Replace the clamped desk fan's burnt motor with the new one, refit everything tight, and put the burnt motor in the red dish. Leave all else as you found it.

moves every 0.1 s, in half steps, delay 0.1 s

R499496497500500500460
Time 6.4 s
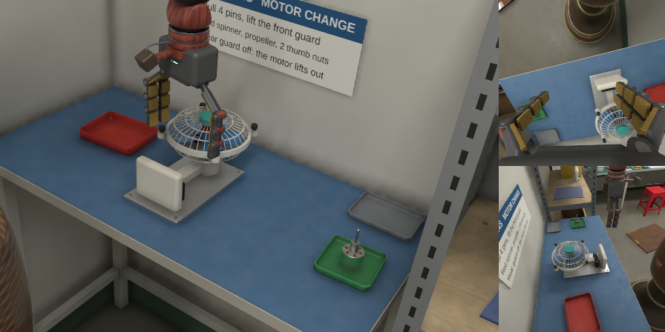C533 R488639476500600500429500570132e422500433

R505498510500506500460
R515498530500514500460
R526500553500524500500
R536500569502532501500
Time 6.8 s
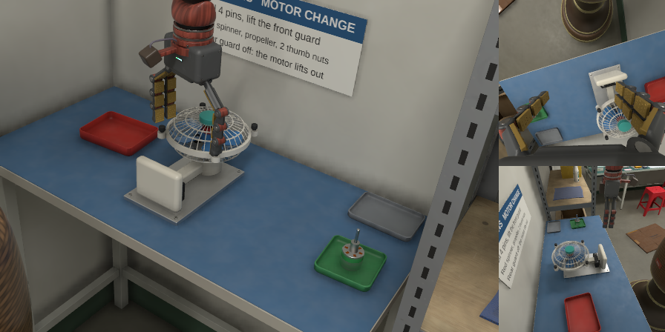C533 R491638480500600500434500575132e424501435

R539500577502536501500
R541498579503538499460
R540498581503538499460
R541498579503536499460
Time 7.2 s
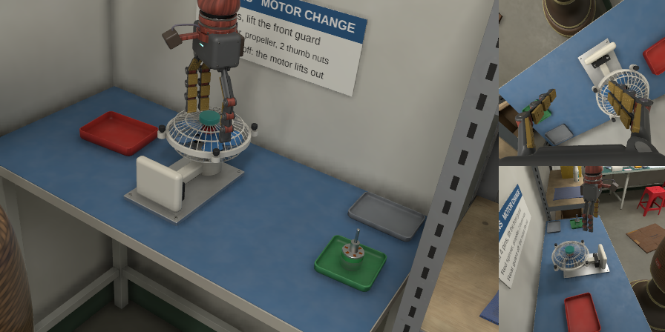C533 R500639498500600500457500590105e432506445

R541498579503536499460
R541498579503538499460
R541498579503538499460
R542498580503538499460
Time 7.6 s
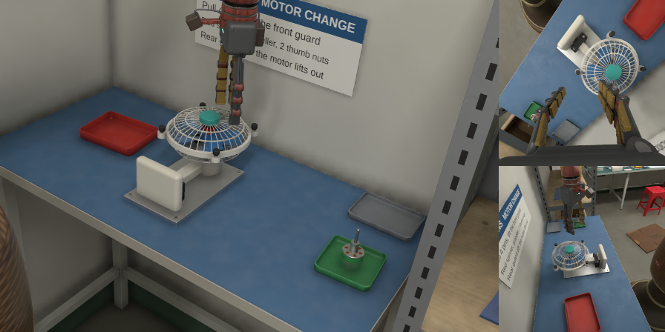C533 R509639515500600501485499599068e440514455

R541500577502536501460
R539500577502536501467
R532504562503530499500
R522512541503520499500
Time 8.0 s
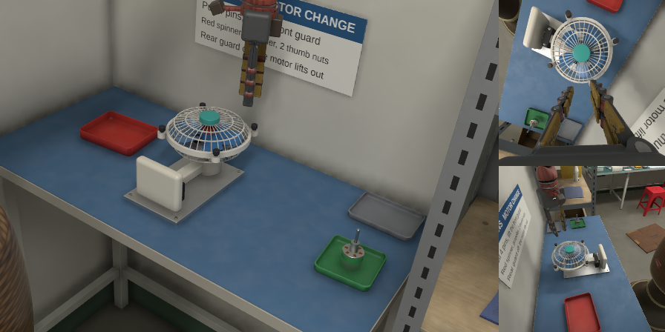C533 R518640533499600501512499599032e448524466

R511512518503510499500
R503504503
hold
hold
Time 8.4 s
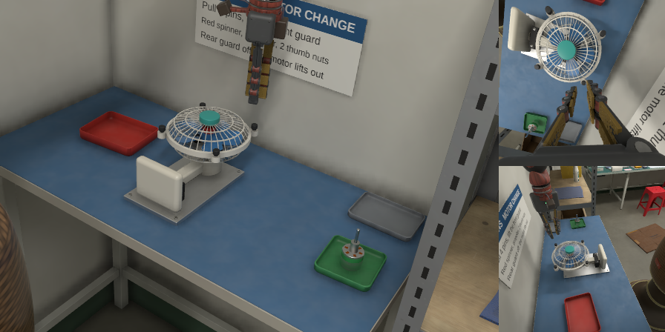C533 R520642537500600501519499598021e451528470

hold
hold
hold
R499494496
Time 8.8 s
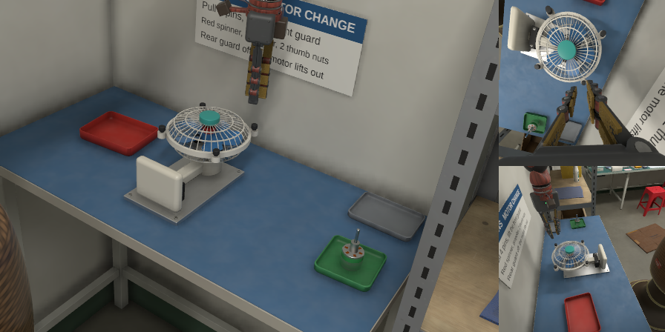C533 R520642537500600502519498598021e450528470

hold
hold
hold
hold
hold
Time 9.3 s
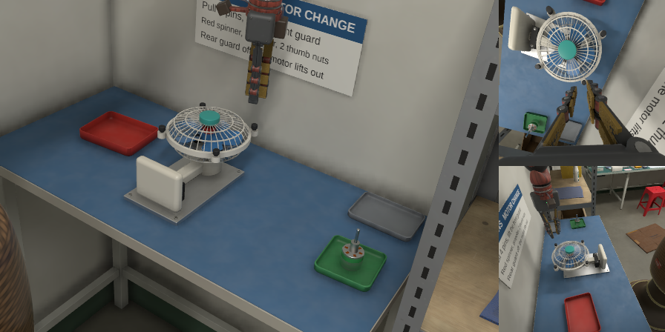C533 R520642537500600502519498598021e450528470

hold
hold
hold
hold
R499494497
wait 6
R502522501
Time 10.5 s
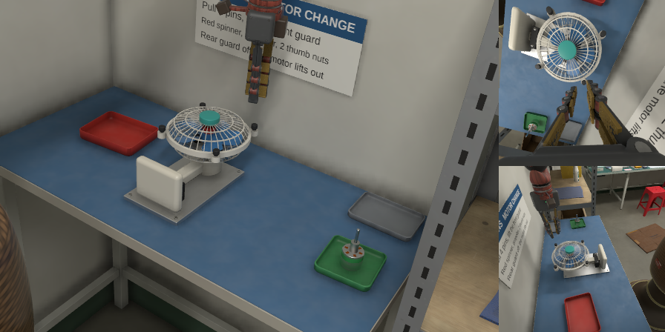C533 R520642537500600502519498598021e450528469

R505546504
R505558504500498500500
R504550501
R499530497
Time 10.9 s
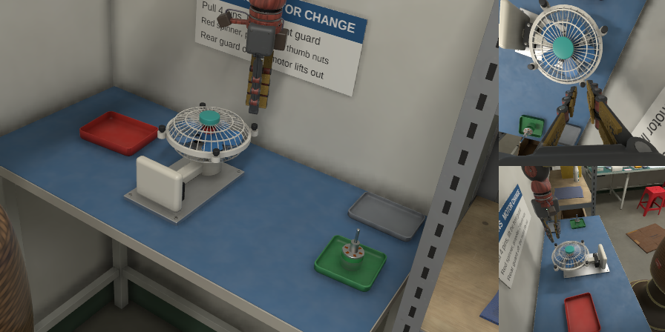C533 R521650538500600502518498598021e453533472

hold
hold
hold
hold
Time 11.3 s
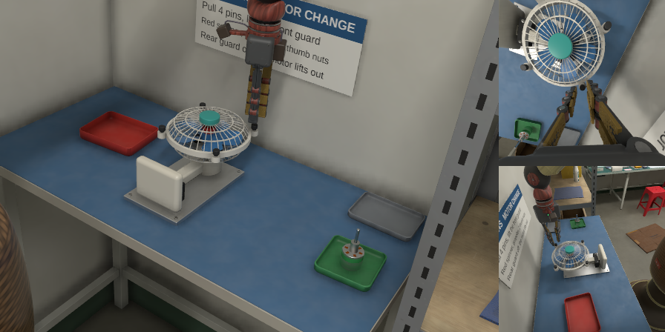C533 R521654538500600502518498598021e453534473

hold
hold
hold
hold
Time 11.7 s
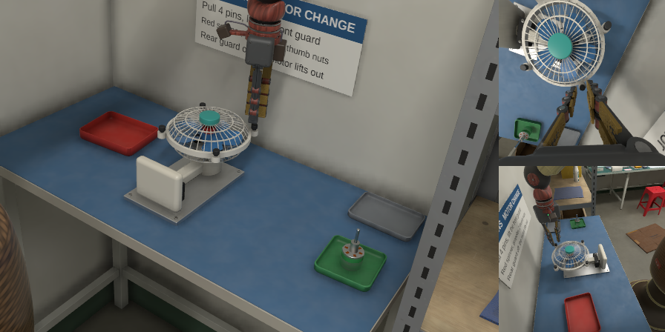C533 R521654538500600502518498598021e454534473

R497496497
R495496496 B502498500
R491496497 B504497500
R489498496 B505496500
R484498497 B506495500
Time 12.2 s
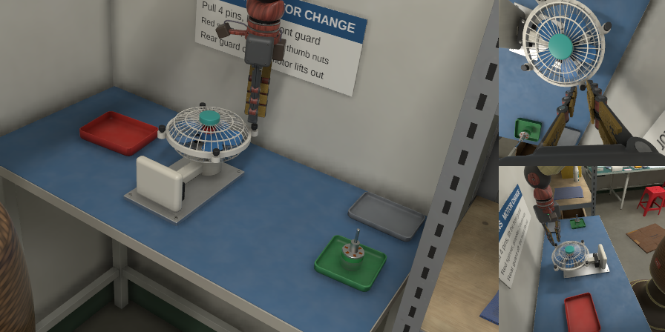C533 R521654538500600502518498598021e454534473

R480494497 B507493500
R479494495 B508492500
R475498494 B509492500
R472498495 B510491500
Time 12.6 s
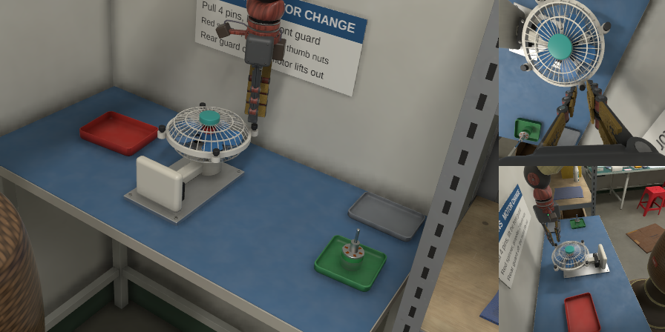C533 R521654538500600502518498598021e456532472

R470496496 B511490500
R470496496 B511490500
R470496496 B512490500
R468496495 B512489500
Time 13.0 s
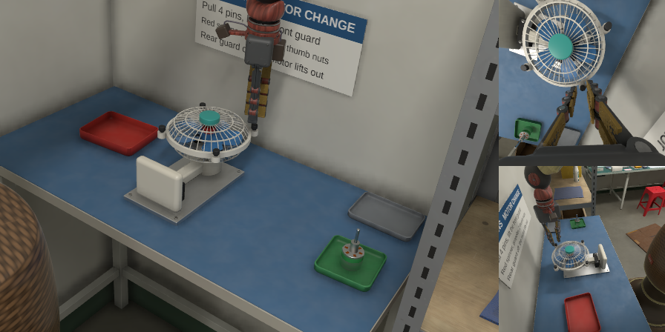C533 R521654538500600502518498598021e458529472

R466496495 B512489500
R467496493 B512489500
R468496495 B512489500
R470496496 B512490500
